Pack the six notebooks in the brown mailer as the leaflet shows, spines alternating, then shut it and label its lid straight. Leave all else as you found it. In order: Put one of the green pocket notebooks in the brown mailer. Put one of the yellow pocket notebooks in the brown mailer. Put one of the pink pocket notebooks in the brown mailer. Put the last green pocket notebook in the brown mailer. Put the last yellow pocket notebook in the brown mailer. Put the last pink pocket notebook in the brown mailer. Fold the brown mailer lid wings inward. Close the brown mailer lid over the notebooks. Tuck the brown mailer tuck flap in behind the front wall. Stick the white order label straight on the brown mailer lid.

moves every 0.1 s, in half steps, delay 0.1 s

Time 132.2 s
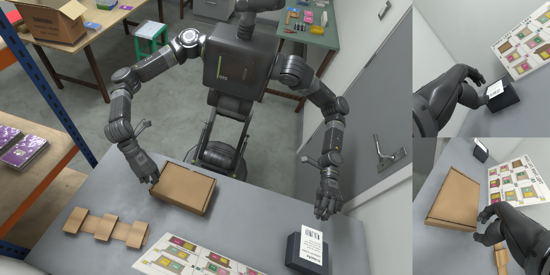C553 R464691340497600495578499437030t515524625i523569626m506569625r490540566l479539560e430650430 L622688306474567430523574563030t515476624i523431625m506431625r490460566l478461560e672667426

L496508494
L492522482t500499500
L487536467501502498500
L484542459i500501500m500501500
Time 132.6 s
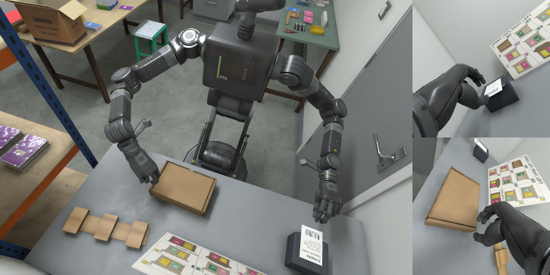C553 R464691340497600495578499437030t515524625i523569626m506569625r490540566l479539560e430650430 L621692304474567430523574563029t515475624i523431625m506431625r490460566l478461560e670669424

L485540462t500498500
L486530471t500494499i500504499m500504499r500500498l500500498
L490516483t500498500i500501500m500501500r500500499l500500499
Lt500495499i500503499m500503499r500500499
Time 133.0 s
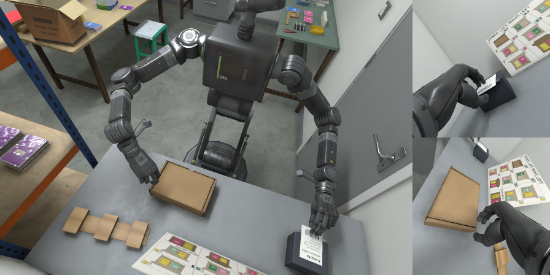C553 R464691339497600495578499437030t515524625i523569626m506569625r490540566l479539560e430650430 L618700296474567431524574563024t515472624i523434625m506433625r490460565l478461559e664676417

L499500502t500502500i500499500m500499500r500500501
L499498502m500500501
Lt500498501i500503501m500504501
Li500503500
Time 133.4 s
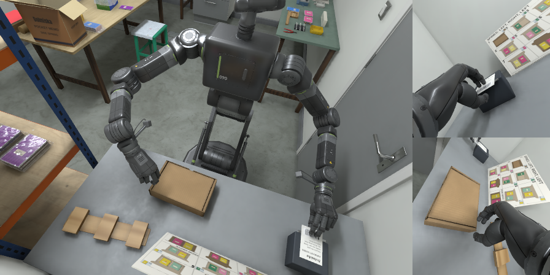C553 R464691340497600495578499437030t515524625i523569626m506569625r490540566l479539560e430650430 L618700296474567431524574563024t515472624i523433625m506433626r490460566l478461559e663676416

Li500504500m500506499
Lt500498499m500502499
Lt500494498i500503499m500503498r500500499l501500499
Lt500498500i500502500m500501500r499500500l501500501
Lt500498500i500501500
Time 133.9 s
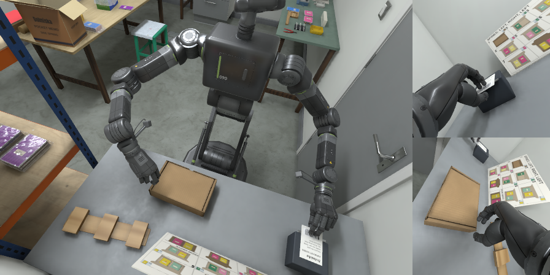C553 R464691340497600495578499437030t515524625i523569626m506569625r490540566l479539560e430650430 L618700295474567431524574563014t515467624i523438625m506440625r490460566l478461559e663676416

Lt500496499i500501500m500502500r500500499l500500499
Lt500501500i500501500m500499500r501500500l500500501
Lt500498500m500501500l500500499
Lt500495499i500502499m500502499r500499498l500499498
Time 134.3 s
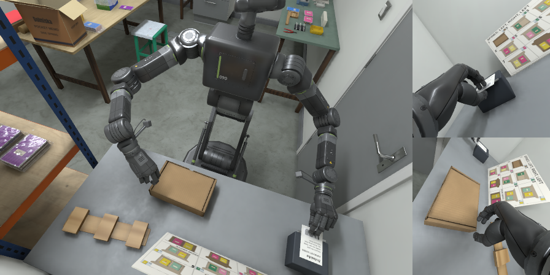C553 R464691340497600495578499437030t515524625i523569626m506569625r490540566l479539560e430650430 L618700295474567431524574563009t516464623i523440625m506441625r490460565l479461559e663676416

Lt501491497i499504498m500505498r500500497l501500497
Lt500501501i500501501m500499501r499500501l500500501
Lt499504502i500501502
Lt500502501i500497501m500501500r500500502
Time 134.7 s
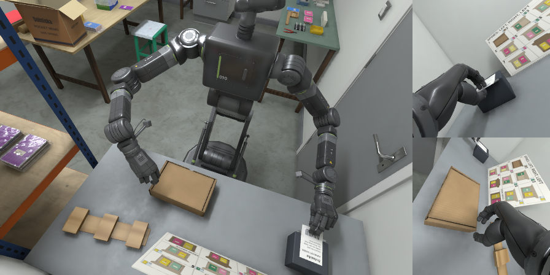C553 R464691340497600495578499437030t515524625i523569626m506569625r490540566l479539560e430650430 L618700296474567431524574563004t516461623i523442624m506441625r490460564l479461557e663676416

Lt500495498i500500499m500503498r500500498l500500499
Lt501492497i500501498m500504498r500500497l501500497
Lt501492497r500500497
Lt500498499i500499500m500502499r500500497l501499497
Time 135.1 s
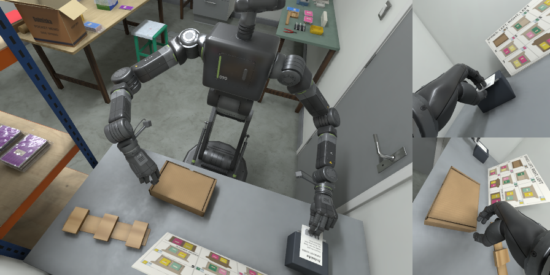C553 R464691340497600495578499437030t515524625i523569626m506569625r490540566l479539560e430650430 L618700296474567431524574563005t515461623i523441625m506441625r490460564l478461558e663676416

Li500499500r500500497
Lt500499500m500503499l500499498
L499492502t500497499i500501500r500499498l500500498
L500480500t500496499i500502500m500504499r500499498l500500498
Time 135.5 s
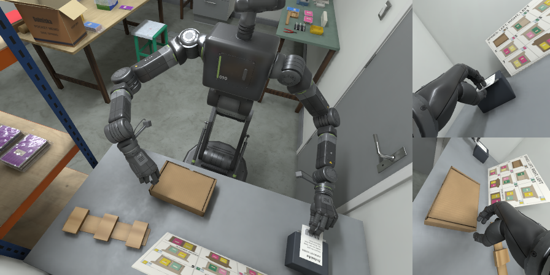C553 R464691340497600495578499437030t515524625i523569626m506569625r490540566l479539560e430650430 L618700296474567431524574563005t516460623i523441624m506441625r490460561l479460555e663676416

L499466497t500495498i500503499m499505498r500499498l500499498
L496456494t500496499r500499498l500499498
L493448491r500499498
L491438484l500499499
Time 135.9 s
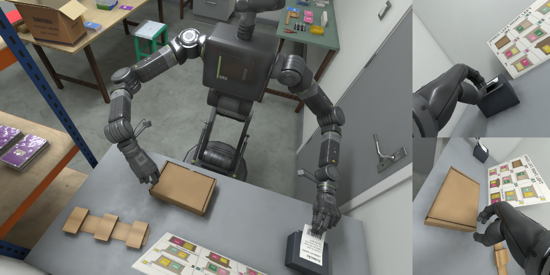C553 R464691340497600495578499437030t515524625i523569626m506569625r490540566l479539560e430650430 L618694295474567431524574563000t516457622i523443624m506444624r490459558l478459552e666672414

L492428482i499502500r500499498l500499499
L490416481498500499500m500502500e528424462
L468424498r499499499
L435434522t500497499
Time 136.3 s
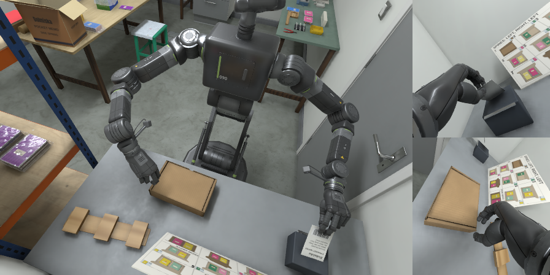C553 R464691339497600495578499437030t515524625i523569626m506569625r490540566l479539560e430650430 L616680291474567431524574563000t516457622i523443624m506445624r490458556l478458551e672659407

R499500504 L404454541i500502499
L386470554500502500500t500496499
L378482557
L376488556
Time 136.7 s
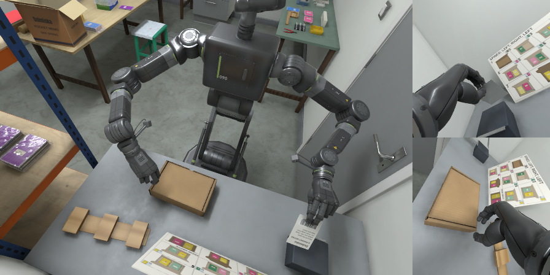C553 R464691340497600495578499437030t515524625i523569626m506569625r490540566l479539560e430650430 L599670297474567430524574563000t515457622i523443624m506445624r490457556l478458551e673653402

L376492556i500503500m500502499e441570459
L375494556e426578458
L377496555m500503499e412582463
L375498556t500496499i499503499e397582466
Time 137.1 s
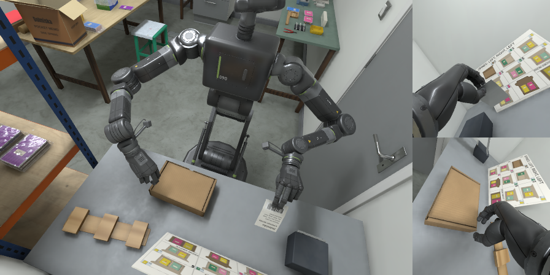C553 R464691340497600495578499437030t515524625i523569626m506569625r490540566l479539560e430650430 L573669308474567431524574563000t516456622i523444624m506445624r490457556l478458551e661667393

L376504556
L376506556t500495498
L377510555i500503499m500503499e375564489
L377514555500502500500e375552496
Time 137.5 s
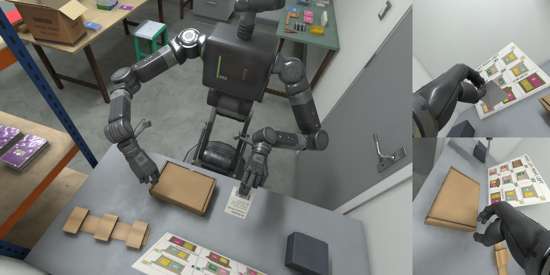C553 R464691340497600495578499437030t515524625i523569626m506569625r490540566l479539560e430650430 L546670319474567431524574562000t515457622i523444624m506445624r490457556l478458551e637684387

L379516555e377542507
L379516560e377534516
L381512561e380524519
L389510557e389516520
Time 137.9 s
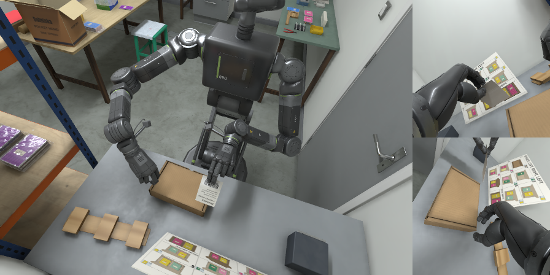C553 R464691340497600495578499437030t515524625i523569626m506569625r490540566l479539560e430650430 L520673331473567431525574562000t515457622i523444624m506445625r490457556l478458551e611693388

L410504548e411506518
L434502536
L463500522
L488500508
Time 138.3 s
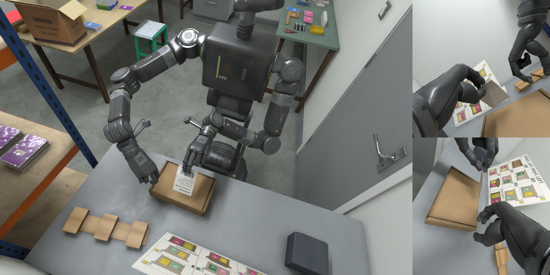C553 R464691340497600495578499437030t515524625i523569626m506569625r490540566l479539560e430650430 L500675341473567431525574562000t515457622i523444624m506445625r490457556l478458551e591695392

hold
Li499504499
L504498501
hold
